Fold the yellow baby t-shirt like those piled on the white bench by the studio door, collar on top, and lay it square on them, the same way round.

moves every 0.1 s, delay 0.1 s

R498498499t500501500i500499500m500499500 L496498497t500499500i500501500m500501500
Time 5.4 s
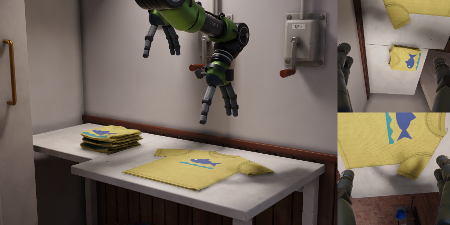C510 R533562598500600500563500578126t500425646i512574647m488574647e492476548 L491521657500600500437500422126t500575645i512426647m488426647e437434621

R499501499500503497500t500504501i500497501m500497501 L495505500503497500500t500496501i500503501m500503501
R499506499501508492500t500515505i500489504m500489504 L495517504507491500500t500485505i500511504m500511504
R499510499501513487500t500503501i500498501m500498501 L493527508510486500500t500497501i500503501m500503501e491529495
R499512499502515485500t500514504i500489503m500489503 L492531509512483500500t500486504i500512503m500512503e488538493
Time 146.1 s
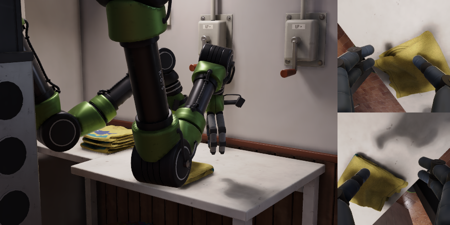C510 R528577570504599489510489401078t500452645i512547647m488547646e495566493 L493582599473596494594527522061t500540646i512461647m488462646e426563558

R513493487507495499500t500496500i500503500m500503500
R513493487507495499500i500503500m500503500
R514492487508494499500t500497500i500504500m500504500
R514492487508494499500t500497500
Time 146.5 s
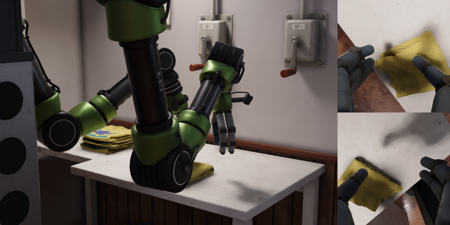C510 R533575566505600498516497401085t500448645i512550647m488550647e495567489 L493582599473596494594527522061t500540646i512461647m488462646e426563558

R513493487507495499500t500498500
R509495491
R504497495
R501499498501499500500
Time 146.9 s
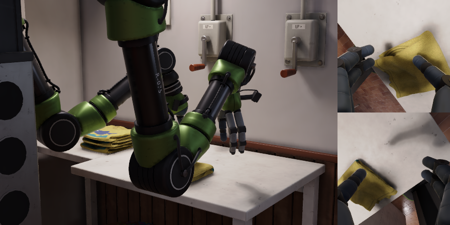C510 R538573562506600506522505403090t500446645i512553647m488552647e495567486 L493582599473596494594527522061t500540646i512461647m488462646e426563558

R499499499
hold
hold
hold
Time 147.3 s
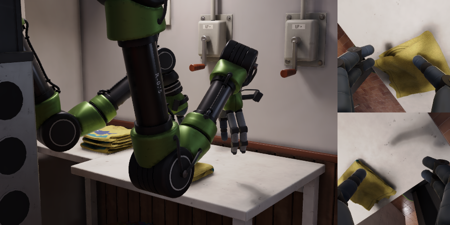C510 R538573562505600507523506403090t500446645i512553647m488553647e495567485 L493582599473596494594527522061t500540646i512461647m488462646e426563558

L498499500 B500499500
L497499501 B500498500
L496500502 B500496500
L495500503 B500495500
L494500504 B500494500
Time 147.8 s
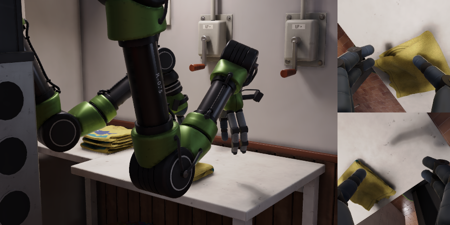C510 R538573561506600507523506403090t500446645i512553647m488553647e495567485 L493582599473596494594527522061t500540646i512461647m488462646e426563557

L493499505 B500493500
L491499506 B500492500
L490499507 B500491500
L490500507 B500489500
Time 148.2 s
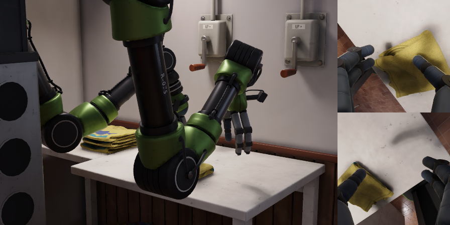C510 R541573560505600507523506403090t500446645i512553647m488553647e497567483 L493582599474596494594527522061t500540646i512461647m488462646e427563556

L489500508 B500488500
L488499508 B500488500
L487499509 B500487500
L486499510 B500486500
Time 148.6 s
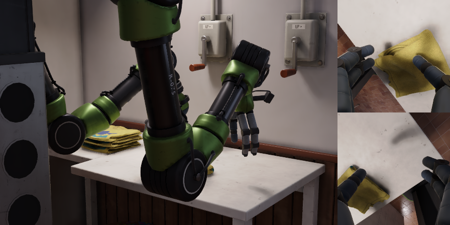C510 R545573556505600507523506403090t500446645i512553647m488553647e501567480 L493582598473596494594527522061t500540646i512461647m488462646e429564553

L485499511 B500486500
L485499511 B500485500
L484500512 B500484500
L484500513 B500484500
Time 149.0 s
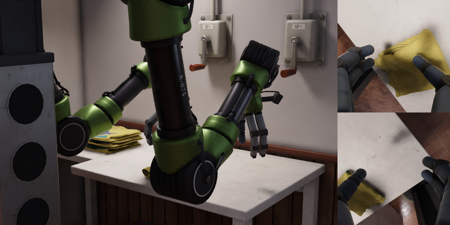C510 R549573553505600507523506403090t500446645i512553647m488553647e506567476 L493582598474596494594527522061t500540646i512461647m488462646e432564550

L483500512 B500484500
L482499513 B500483500
L482499513 B500483500
L483499513 B500483500
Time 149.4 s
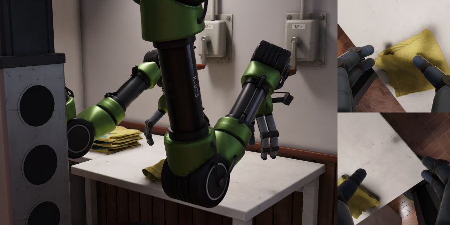C510 R555573548505600507523506403090t500446645i512553647m488553647e512567472 L493582598474596494594527522061t500540646i512461647m488462646e436564546

L483499513 B500483500
L483500513 B500482500
L482499513 B500483500
L483499513 B500483500
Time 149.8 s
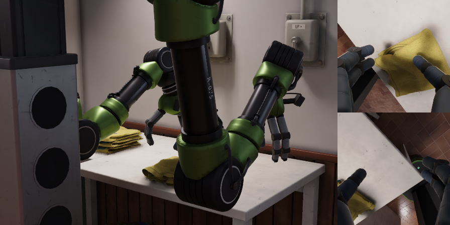C510 R561573544505600507523506403090t500446645i512553647m488553647e517567467 L494582598474596494594527522061t500540646i512461647m488462646e440565542

L483499513 B500483500
L483500513 B500484500
L484500512 B500485500
L484499512 B500485500
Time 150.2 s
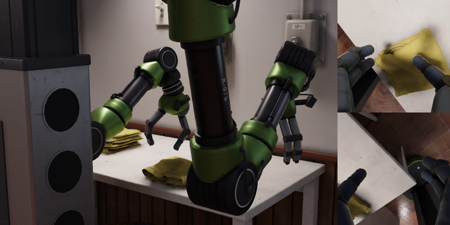C510 R566573539505600507523506403090t500446645i512553647m488553647e523567462 L494582598474596494594527522061t500540646i512461647m488462646e443565539

L485499511 B500485500
L486499510 B500486500
L486499510 B500487500
L487500509 B500488500
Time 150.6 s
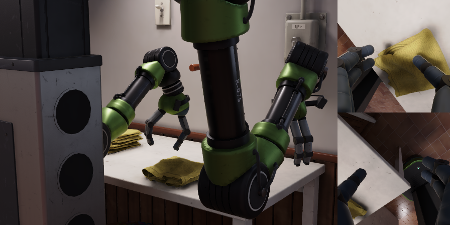C510 R571573535505600507523506403090t500446645i512553647m488553647e528567459 L494582598474596494594527522061t500540646i512461647m488462646e447565536

L488500509 B500489500
L489500508 B500490500
L490499507 B500491500
L491499506 B500492500
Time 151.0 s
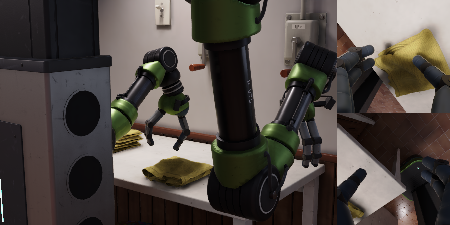C510 R575573532505600507523506403090t500446645i512553647m488553647e532567456 L494582598474596494594527522061t500540646i512461647m488462646e450565534

L492499505 B500493500
L493499505 B500494500
L494499504 B500495500
L496500503 B500496500
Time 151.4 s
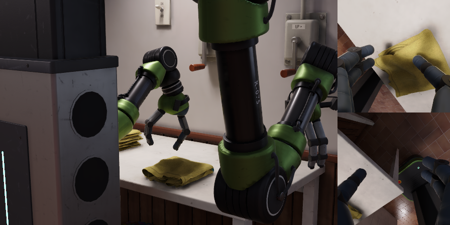C510 R577573530505600507523506403090t500446645i512553647m488553647e534567454 L493582598473596494594527522061t500540646i512461647m488462646e452564533

L497500501
hold
hold
hold
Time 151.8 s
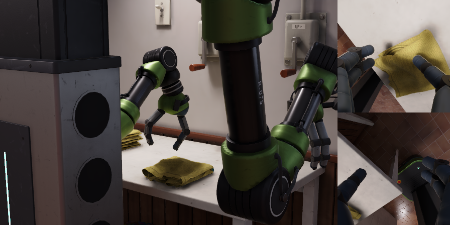C510 R578573529505600507523506403090t500446645i512553647m488553647e535567453 L493582598473596494594527522061t500540646i512461647m488462646e452564533

hold
hold
L508500499500495499500t500498500i500501500m500501500
L515502500501490499500t500493499i500505500m500505500
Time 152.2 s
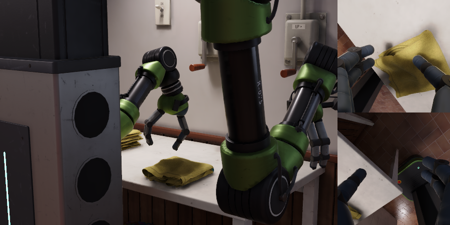C510 R578573530505600507523506403090t500446645i512553647m488553647e535567453 L493582598473596494594527522061t500540646i512461647m488462646e452564533

L522503500501486498500t500494499i500504500m500504500
L524503500501484498500t500485497i500512498m500512498
L524503500501484498500t500501500i500501500m500501500
L524503500501484498500t500502501i500501500m500500501
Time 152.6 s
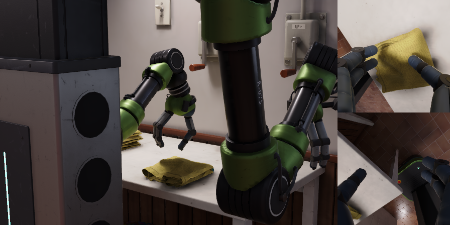C510 R578573530505600507523506403090t500446645i512553647m488553647e535567453 L500583599476597490589525537043t500529644i512469646m488469646e454564533

L524503500502484497500i500497501m500497501
L524503500502484497500t500501500i500500501m500500501
L524503500502484497500t500499500m500501500
L523503500501484498500t500499500i500501500
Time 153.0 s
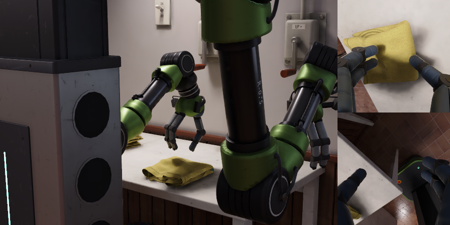C510 R578573530506600507523506403090t500446645i512553647m488553647e535567453 L508584599481597488582522553049t500534645i512467647m488467647e457563534

L517507500
L511512499500494499500
L506516499
L503517499
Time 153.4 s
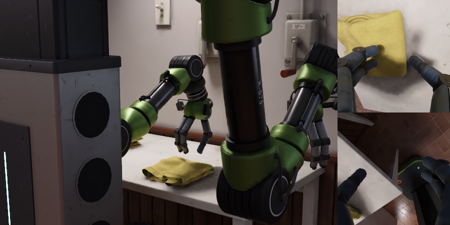C510 R578573530505600507523506403090t500446645i512553647m488553647e535567453 L514587599484598486575521563048t500533645i512468647m488468647e459562534

L502512500
hold
hold
hold
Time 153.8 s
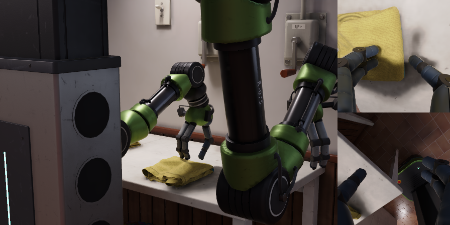C510 R578573530505600507523506403090t500446645i512553647m488553647e535567453 L515591599484598486575521563048t500533645i512468647m488468647e459563533

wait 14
L499500499
L499503499
L499505499
L499507499
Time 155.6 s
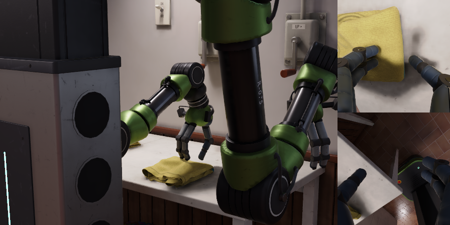C510 R578573530505600507523506403090t500446645i512553647m488553647e535567453 L515592599484598486575521563048t500533645i512468647m488468647e459563533

L499507499501500500500
L499507499
L500507499
L500507499
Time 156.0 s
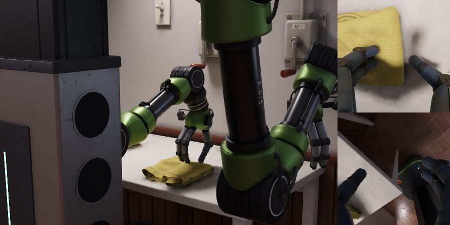C510 R578573530505600507523506403090t500446645i512553647m488553647e535567453 L515594599484598487575521563048t500533645i512468647m488468647e458563532

L499507499
L499507499
L499506499
hold
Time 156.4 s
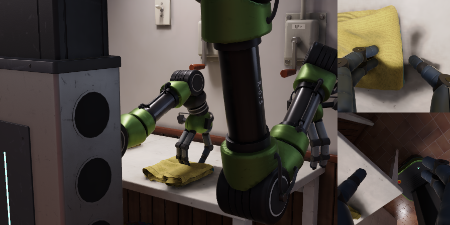C510 R578573530505600507523506403090t500446645i512553647m488553647e535567453 L515597599484598487575521563048t500533645i512468647m488468647e457564532

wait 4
Lt500501501
hold
Lt500500501i500501500m500502500
L499501499t500498500i500502500
L498501499t500493498i500506499m500506499
L497501498t500489497i500509498m500509498
L497501497t500487497i500511498m500511498
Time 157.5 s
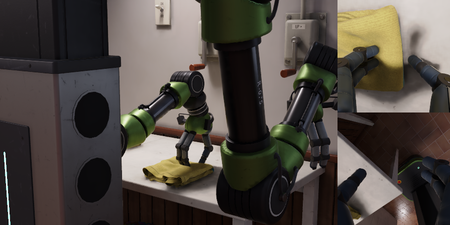C510 R578573529505600507523506403090t500446645i512553647m488553647e535567453 L515597599484598487575520563044t500531645i512470647m488470647e457564531

L497500497
Lt500491499i500508499m500508499
L497500498t500493499i500508499m500508499
L497500498t500496500i500505500m500505500
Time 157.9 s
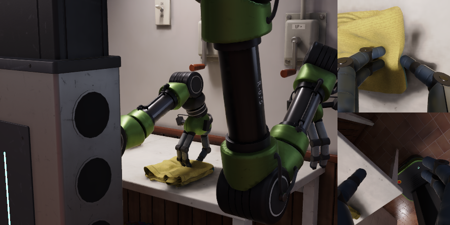C510 R578573529505600507523506403090t500446645i512553647m488553647e535567453 L514598598484598487575520563021t500518643i512480645m488479645e457564531

L497500497t500496500i500505500m500505500
L497500497t500499501i500502500m500503500
Lt500501501i500501500m500501500
L497500498t500503502i500499501m500499501
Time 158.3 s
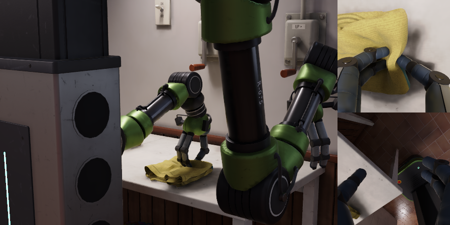C510 R578573529505600507523506403090t500446645i512553647m488553647e535567453 L513598598484598487575521563011t500513643i512485645m488485645e456564530

L497500498t500505502i500497501m500498501
L497499497t500504502i500497502m500497502
L497499497t500500501i500499501m500499501
L497499497t500494498i500503499m500503499
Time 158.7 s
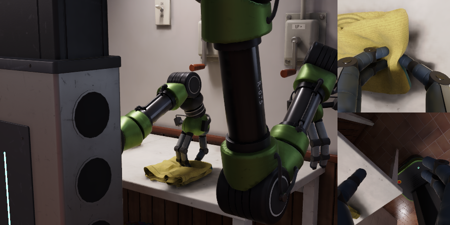C510 R578573530505600507523506403090t500446645i512553647m488553647e535567453 L513598597484598487575521563016t500517645i512484645m488484646e455565530

L497500497t500488495i500508497m500508497
L497500498t500488495i500508497m500509497
L497499498t500492497
L497499498i500505499
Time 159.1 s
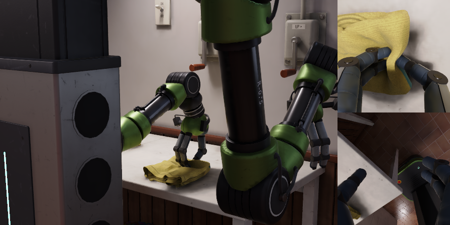C510 R578573529505600507523506403090t500446645i512553647m488553647e535567453 L512598596484598487575521563005t500510642i512488644m488487645e455565529

hold
Li500505499
Lt500494498m500506499
hold
Lm500506498
Lt500493498i500505499m500507498
hold
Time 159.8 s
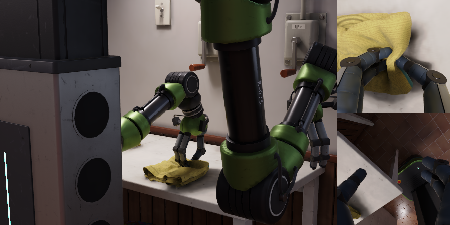C510 R578573529505600507523506403090t500446645i512553647m488553647e535567453 L511597596484598487575521563003t500509643i512489645m488488645e454565528

Li500506498
Lt500492497
Lm500508497
Li500507498
hold
L499499499
L499495498
L498491498501500499500
L498487497
L498486497501500498500
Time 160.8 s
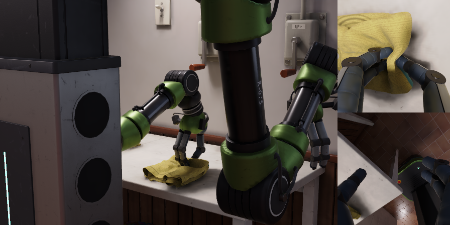C510 R578573530505600507523506403090t500446645i512553647m488553647e535567453 L511596596485598487575520563003t500509643i512490645m488488646e454565528

L498485497501500498500
L497485497501500498500
L497481497503500497500
L496478495504500496500
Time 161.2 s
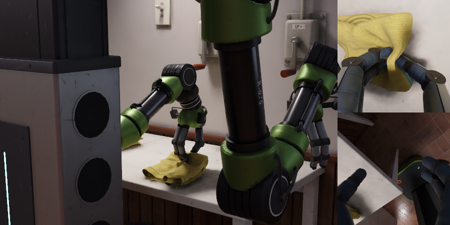C510 R578573530505600507523506403090t500446645i512553647m488553647e535567453 L510591595487598489575517564003t500509643i512490645m488488646e454565528

L495475494504500495500
L494474493504500494500
L494474493505500494500
L494475493505500494500
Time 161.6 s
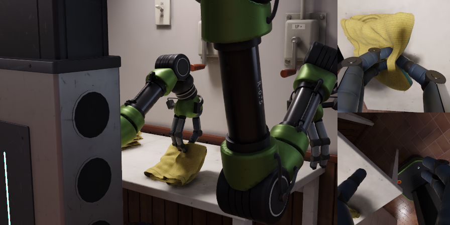C510 R578573529505600507523506403090t500446645i512553647m488553647e535567453 L509583593493600494576510564003t500509643i512490645m488488645e452566526

L494475493505500494500
L494475493504500494500
L495474493504500495500
L495473494505500495500
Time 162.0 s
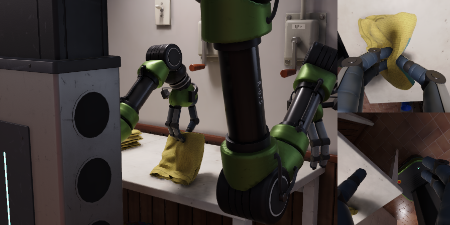C510 R578573529505600507523506403090t500446645i512553647m488553647e535567453 L507575591500600499576501565003t500509643i512490645m488489645e450567524

L496473495505500495500
L496473496505500494500
L496474496505500494500
L495474496505500494500
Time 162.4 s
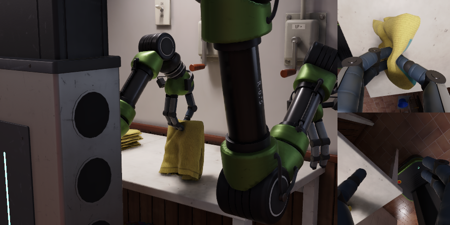C510 R578573530505600507523506403090t500446645i512553647m488553647e535567453 L506566590506600505576492564003t500509643i512491645m488489645e449567523

L495474495504500494500
L496474496504500494500
L497476498505500494500
L497478501506500494500
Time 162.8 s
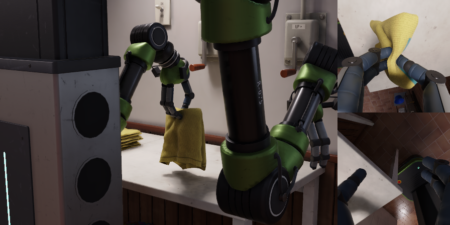C510 R578573530505600507523506403090t500446645i512553647m488553647e535567453 L505558589513599510575484564003t500509644i512491645m488489645e449567523

L497480502506500493500
L497480503506500493500t500491496
L497481503505500493500
L498481503506500493500
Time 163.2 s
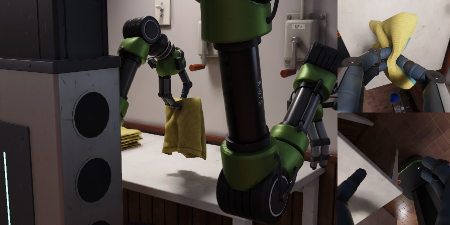C510 R578573530505600507523506403090t500446645i512553647m488553647e535567453 L505551590520596517574474562003t500509643i512491645m488489645e448567523

L498481503506500493500
L498482503506500494500
L498488502
L499493500502500497500
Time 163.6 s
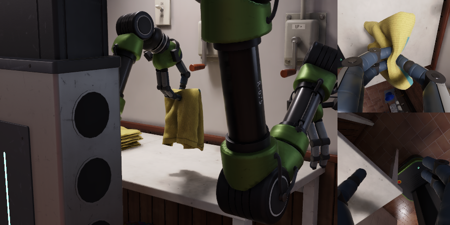C510 R578573530505600507523506403090t500446645i512553647m488553647e535567453 L504545592527593523571464560002t500509643i512491645m488489645e448567524

hold
hold
L499500499500500500500
hold
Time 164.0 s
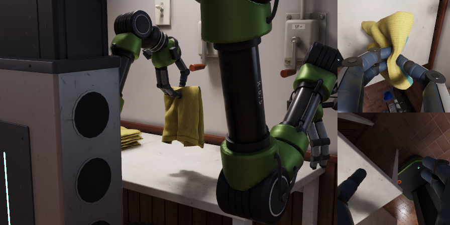C510 R578573530505600507523506403090t500446645i512553647m488553647e535567453 L504544592529593524571462560002t500509643i512491645m488489645e447567523

hold
hold
hold
hold
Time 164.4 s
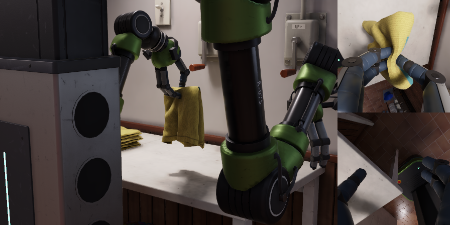C510 R578573530505600507523506403090t500446645i512553647m488553647e535567453 L504544592529593524571463560002t500509643i512491645m488489645e447567523

hold
hold
hold
hold
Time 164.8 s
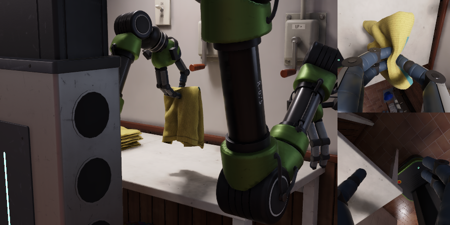C510 R578573530505600507523506403090t500446645i512553647m488553647e535567453 L504544592529593524571463560002t500509643i512491645m488489645e447567523

hold
hold
hold
hold
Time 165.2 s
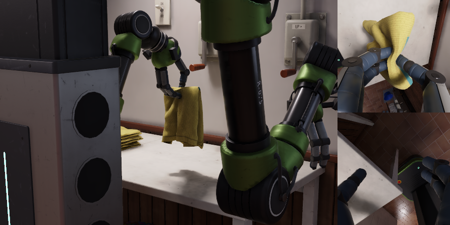C510 R578573530505600507523506403090t500446645i512553647m488553647e535567453 L504544592529593524571463560002t500509643i512491645m488489645e447567523

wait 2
B500505500
B500517500
B500533500
L495500503 B500546500
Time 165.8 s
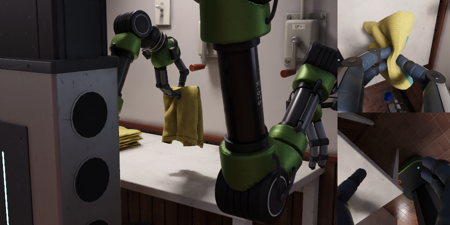C510 R577573531505600507523506403090t500446645i512553647m488553647e533567455 L503544593528593524571463560002t500509643i512491645m488489645e445567525

B500554500
B500555500
B500549500
B500538500
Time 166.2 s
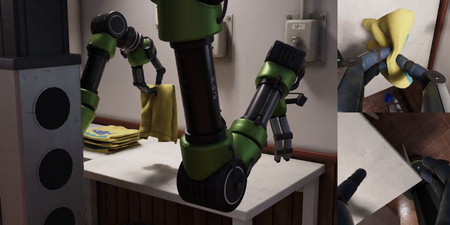C510 R558572545506600507523505403090t500446645i512553647m488553647e516567468 L484544608529593524571463560002t500509643i512491645m488489645e428567539

B500523500
hold
hold
hold
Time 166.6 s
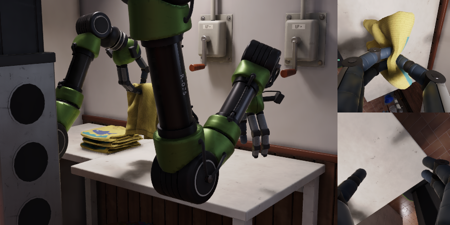C510 R550572552506600507523505403090t500446645i512553647m488553647e507567475 L476544615529593524571463560002t500509643i512491645m488489645e420567546

hold
hold
hold
hold
